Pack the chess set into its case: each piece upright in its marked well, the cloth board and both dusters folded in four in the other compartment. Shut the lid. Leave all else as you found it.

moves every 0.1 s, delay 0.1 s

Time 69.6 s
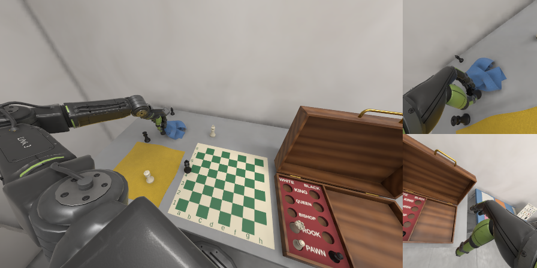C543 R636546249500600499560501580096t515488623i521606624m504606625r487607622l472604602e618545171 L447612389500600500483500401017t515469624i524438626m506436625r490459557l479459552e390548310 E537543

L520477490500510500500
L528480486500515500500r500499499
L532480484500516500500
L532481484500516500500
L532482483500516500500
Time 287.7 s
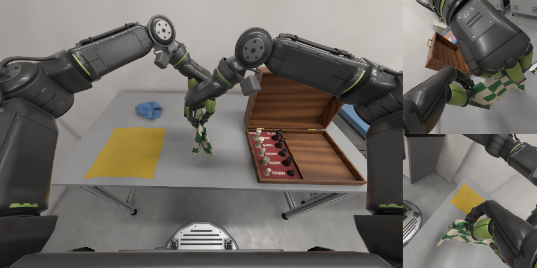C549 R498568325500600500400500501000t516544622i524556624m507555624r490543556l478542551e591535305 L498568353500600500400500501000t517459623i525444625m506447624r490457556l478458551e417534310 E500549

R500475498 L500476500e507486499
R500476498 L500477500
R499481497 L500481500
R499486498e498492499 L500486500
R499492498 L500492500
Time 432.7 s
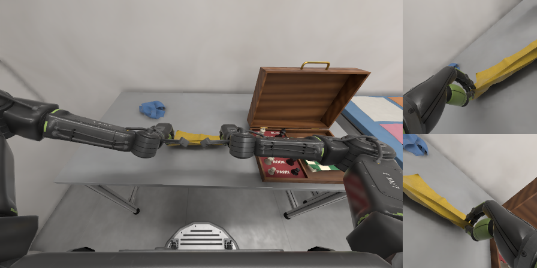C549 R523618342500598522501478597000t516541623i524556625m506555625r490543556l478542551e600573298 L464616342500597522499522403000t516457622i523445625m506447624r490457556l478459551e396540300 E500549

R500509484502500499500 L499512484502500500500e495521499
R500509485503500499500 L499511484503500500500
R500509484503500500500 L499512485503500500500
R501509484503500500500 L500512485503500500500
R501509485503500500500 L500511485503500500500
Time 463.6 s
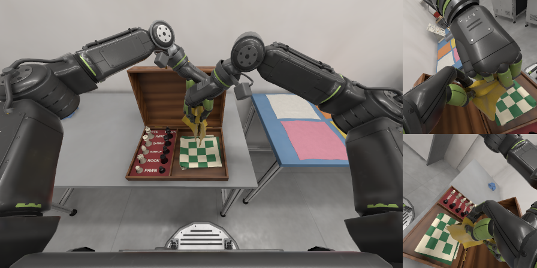C549 R496573332500600508400500501001t516542622i523559625m507558625r490543556l478541551e589546308 L496573355500600492400500501000t517458623i523442625m507444624r490457556l478458551e419536311 E500549

B499486500
B500493500
hold
hold
hold
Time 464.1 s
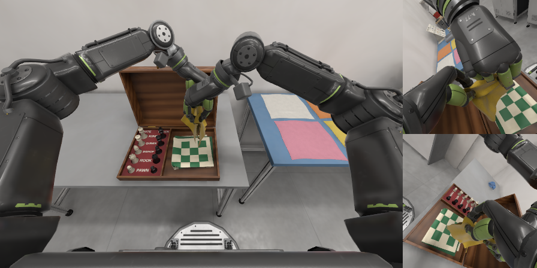C549 R496573332500600508400500501001t516542622i523559625m507558625r490543556l478541551e588546308 L496573355500600492400500500000t517458623i523442625m507444624r490457556l478458551e418536311 E500549

hold
hold
hold
hold
R505500499 L505500499
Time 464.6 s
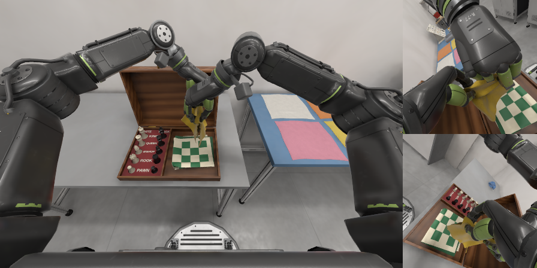C549 R497573332500600508400500501001t516542622i523559625m507558625r490543556l478541551e588546308 L497573355500600492400500500000t517458623i523442625m507444624r490457556l478458551e419536311 E500549

R512502499 L512502499
R520504499 L520504499
R526505499 L525504499
R528505498500499500500 L528505499
R528505498 L528505499
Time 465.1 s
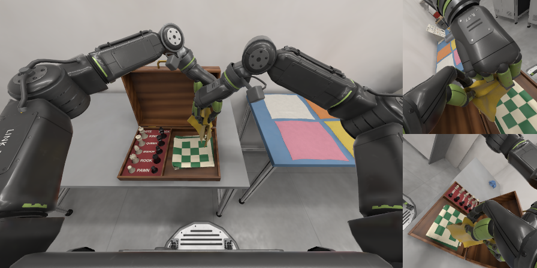C549 R506575332500600508400500501001t516542622i523559625m507558625r490543556l478541551e597550303 L506575355500600492400500501000t517458623i523442625m507444624r490457556l478458551e427537313 E500549

R527505499 L527505499e525500505
R527505499 L526505499e523500503
R527505499 L527505499e525501503
R527505499 L527505499
R527506499 L527505500
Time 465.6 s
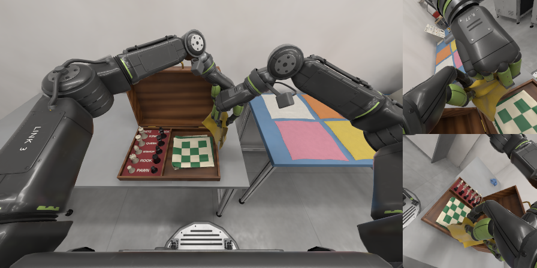C549 R521579332500600508400500501001t516542622i523559625m507558625r490543556l478541551e608553295 L521579355500600492400500501000t517458623i523442625m507444624r490457556l478458551e440538315 E500549

R526507498500499499500 L525506499
R521509499 L520508499
R515512499 L515511500
R512513499 L512514500
R512514499 L512515499
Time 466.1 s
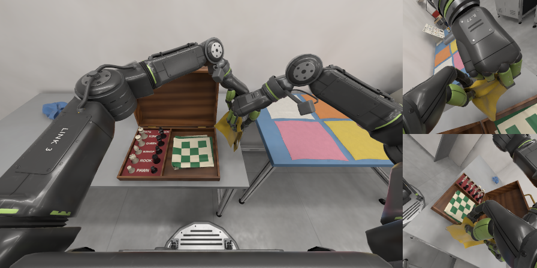C549 R533584332500600508400500500001t516542622i523559625m507558625r490543556l478541551e614556288 L532584355500600492400500501000t517458623i523442625m507444624r490457556l478458551e450542316 E500549

R513514499e509502489 L512514499
R513514499 L512514499e516506499
R512513499 L511514499
R510514499 L510512500
R505515499 L506514499
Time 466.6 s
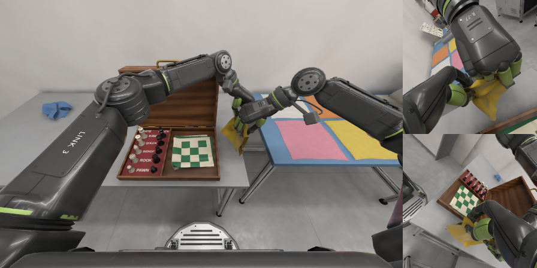C549 R540592332500600508400500500001t516542622i523559625m507558625r490543556l478541551e618558282 L539592355500600492400500500000t517458623i523442625m507444624r490457556l478458551e457545315 E500549

R501513499 L501512499
R499512499 L498512499
R499512499 L498512499
R498512499 L498512499
R497511499 L497511499
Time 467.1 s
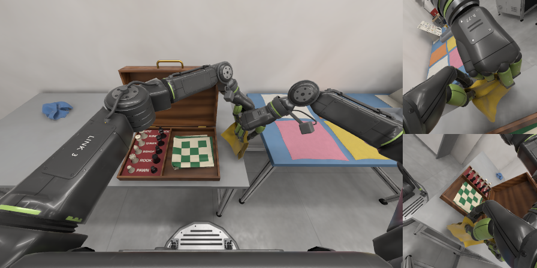C549 R541600332500600508400500500001t516542622i523559625m507558625r490543556l478541551e618560281 L540600355500600492400500500000t517458623i523442625m507444624r490457556l478458551e457550315 E500549

R492508498 L493508499
R488505498 L488505499
R486504498 L486504499
R486505498 L486504498
R487505499 L486504499
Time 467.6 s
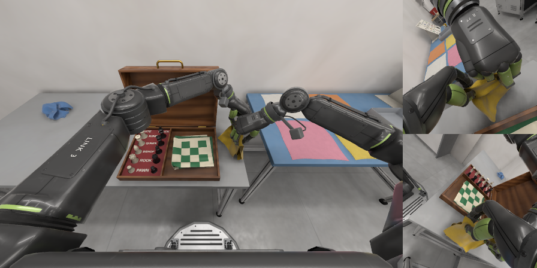C549 R536604332500600508400500500001t516542622i523559625m507558625r490543556l478541551e616562284 L536604355500600492400500500000t517458623i523442625m507444624r490457556l478458551e451552316 E500549

R487504499 L486504499
R485502499 L486502499e487499500
R484500498 L484500499e487496501
R483499498 L483499499e486498500
R484499499 L483499498
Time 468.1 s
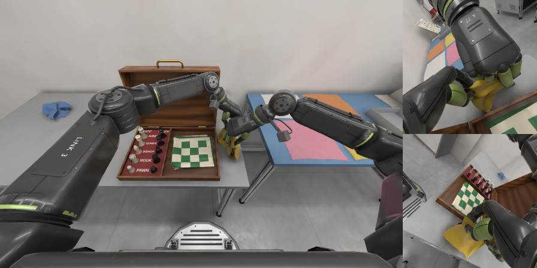C549 R529605332500600508400500500001t516542622i523559625m507558625r490543556l478541551e612564288 L528606355500600492400500500000t517458623i523442625m507444624r490457556l478458551e444551316 E500549

R483499499 L483499499
R483499499 L484499499
R483499499 L484499499
R483498498 L483498498
R484498498 L483498498
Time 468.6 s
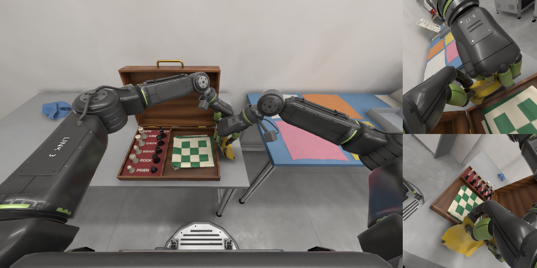C549 R520606332500600508400500500001t516542622i523559625m507558625r490543556l478541551e607565293 L520606355500600492400500500000t517458623i523442625m507444624r490457556l478458551e435551316 E500549

R483499498 L483499499
R484500499 L483500499
R483500499 L483501499
R483501499 L484501499
R483502498 L484501499e489499498
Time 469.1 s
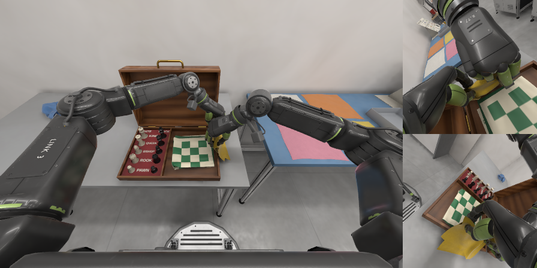C549 R512606332500600508400500500001t516542622i523559625m507558625r490543556l478541551e601565298 L511606355500600492400500500000t517458623i523442625m507444624r490457556l478458551e428552315 E500549

R484502498 L484501498e489498498
R485501499 L484501499
R487500499 L487501499
R490500499 L490500499
L495499499
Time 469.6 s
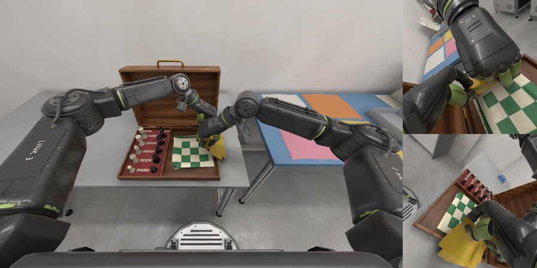C549 R504607332500600508400500500001t516542622i523559625m507558625r490543556l478541551e596566302 L504607355500600493400500500000t517458623i523442625m507444624r490457556l478458551e422552314 E500549

L498499499
hold
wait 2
R499499499
hold
R498499499 L499499499
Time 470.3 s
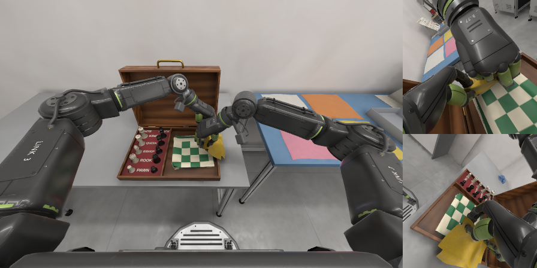C549 R503607332500600508400500500001t516542622i523559625m507558625r490543556l478541551e596566302 L503607355500600492400500500000t517458623i523442625m507444624r490457556l478458551e422552313 E500549

R497500499e497498502 L497500499
R494502499500500499500e496498503 L494502500500500499500
R491503500e492499505 L491504500
R490504500500500498500 L490504500500500498500
R490504500 L490504500500500498500
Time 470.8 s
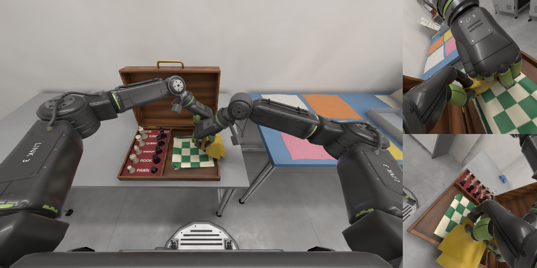C549 R500609332502600508400502500001t516542622i523559625m507558625r490543556l478541551e593566304 L500610355501600492400501500000t517458623i523442625m507444624r490457556l478458551e419554313 E500549

R490505500500500498500 L490504500500500498500
R490505500 L490504500
R490504500500500498500 L489504500500500499500
R490504500 L490505500500500498500
R490504500501500498500 L490505500500500497500
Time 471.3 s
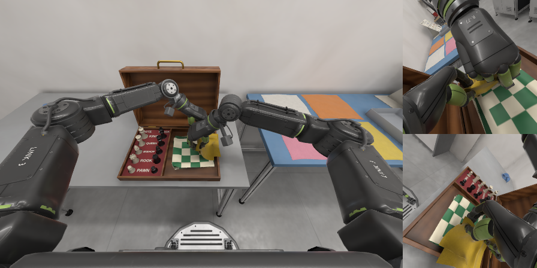C549 R495612333505600508400505500001t516542622i523559625m507558625r490543556l478541551e587567307 L495613356505600492400505500000t517458623i523442625m507444624r490457556l478458551e415557311 E500549

R490505499501500497500 L490505500500500497500
R490505498500500496500 L490505499500500497500
R491506499500500496500m499489495 L490505499500500496500
R491505499500500496500 L491506499500500496500
R490505499500500497500 L491506499500500496500
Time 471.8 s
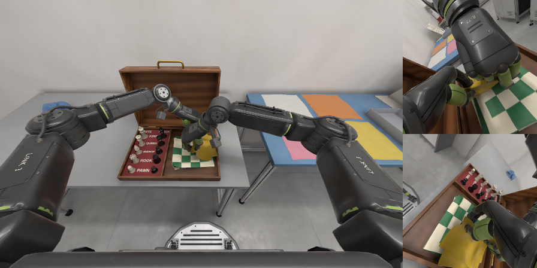C549 R490616333512599508401512500001t516542623i523559625m507557625r490543556l478541551e580567310 L490616356511599492401511500000t517458623i523442625m507444624r490457556l478458551e410562308 E500549

R490505499501500496500 L490506499500500496500
R491506498501500495500 L490505499500500496500
R491505498500500495500 L491505499500500495500
R491506499500500495500 L491506499500500494500
R491505499500500495500 L491506499500500495500
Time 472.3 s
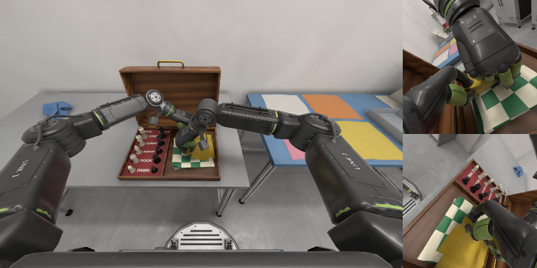C549 R485619333520598508402520500001t516542623i523559625m507557625r490543556l478541551e572567312 L485620356520598492402520500000t517458623i523442625m507444624r490457556l478458551e406567305 E500549

R493504499500500496500 L493504499500500496500
R496502499500500497500 L497502498500500497500e497501498
Le499499500
hold
hold
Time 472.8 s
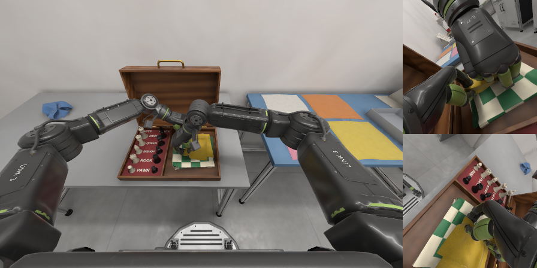C549 R483620333525597508403525500001t516542623i523559625m507557625r490543556l478541551e568566314 L483621356525597492403525500000t517458623i523442625m507444624r490457556l478458551e404568304 E500549

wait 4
L501498500
hold
hold
L501499499
hold
R499500499 L500500499
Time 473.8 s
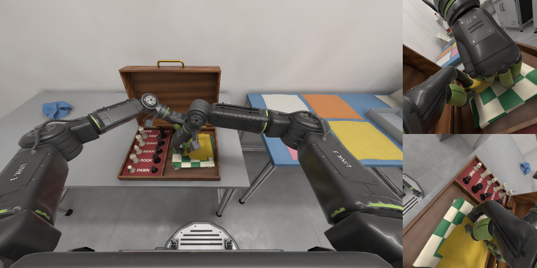C549 R483620333525597508403525500001t516542623i523559625m507557625r490543556l478541551e568566313 L483620356525597492403525500000t517458623i523442625m507444624r490457556l478458551e404568304 E500549

R498501499 L498500499
R497501499 L496501499
R496501499t502518492m499491495 L496501499t500482493i498511496m499508497
R497501498t502515494i499491497m499492496 L497501499t500487495i499509497m499505498
R498500498500500501500t501514495i499492498m499493497 L498499499500500501500t499489496i499508497
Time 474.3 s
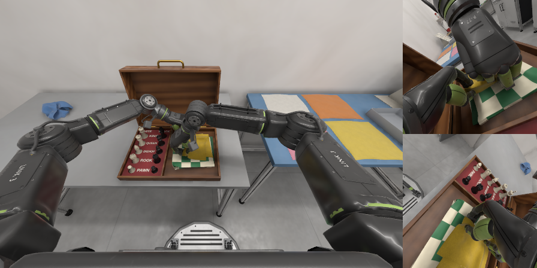C549 R482621333525597508403525500001t516542623i523559625m506557624r490543556l478541551e566567314 L481621356525597492403525500000t517458623i523442625m506444624r490457556l478458551e404569303 E500549

R498498499t501510497i500494499m499495498r500500501l500500501 L498499499t499493497i499506498m500503499r500500502l501501501
R498498499501500501500t500499500i500499500m500500499r500497503l501498503 L499498499500500501500t498502500i499501499m500499500r500502506l501501504
R499498499501500501500t500491501i500502500m500504501r500498506l501497506 L499498499500500501500t498509501i500497500m500495501l501502507
R499499499500500501500t499490501i500503500m500505501l501498506 L499498499t498510501i500495500m500494501r500501507l500501504
R499499499t500489501i501505500m500506501r500500503l500500505 L499499498500500501500t499510501i501493501m500494501
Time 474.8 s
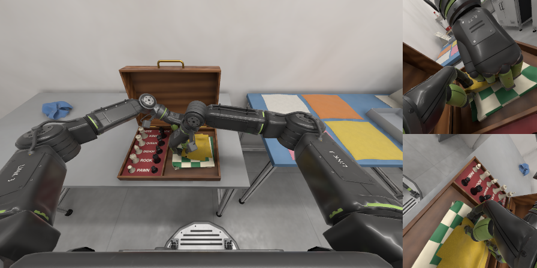C549 R480621333523597508403523500011t515535624i523561625m506561625r490540562l479539557e566567314 L480621356523597492403523500011t515466624i523440625m506439625r490459563l479460557e403568303 E500549

R498499499500500501500t500494500m500504500r500500502 L499499498m500496500r500500502l500500502
R498498499500500502500t500496500i500504500m500504500r500500502 L498498499501500501500t500504500i500496500m500496500r500500501l501501502
Rt500496500i500504500m500504500r500500502 L498498499501500502500t500504500i500496500m500496500l500500502
R500499499t500496500i500504500m500504500r500500502 L499498499t500504500i500496500m500496500l500500501
R499499499500500501500t500496500i500504500m500504500 L499499499t500504500i500496500m500496500
